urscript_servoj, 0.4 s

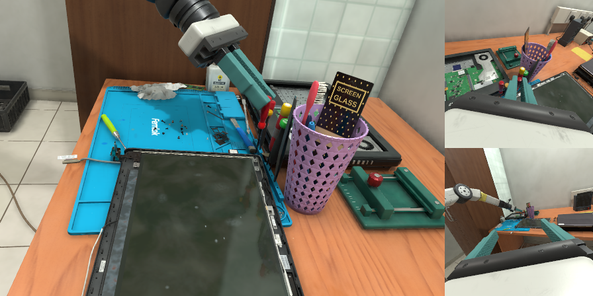R joints 18 40 1 123 87 77 14, 562 -24 256, 30 95 -7, 95 -30 1, 110. L joints 47 68 6 46 58 27 -89, 799 686 125, 82 12 -56, 14 -99 0, 11. Camera 1042 243 343, -48 69 -54, 77 62 12
servoj([0.3180, 0.7050, 0.0111, 2.1496, 1.5116, 1.3487, 0.2359]) # right
rq_move(0) # right
servoj([0.8268, 1.1816, 0.1035, 0.8027, 1.0201, 0.4684, -1.5556]) # left
rq_move(230) # left

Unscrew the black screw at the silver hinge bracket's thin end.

servoj([0.8357, 1.1769, 0.1546, 0.8616, 1.0664, 0.3604, -1.6012]) # left
rq_move(255) # left
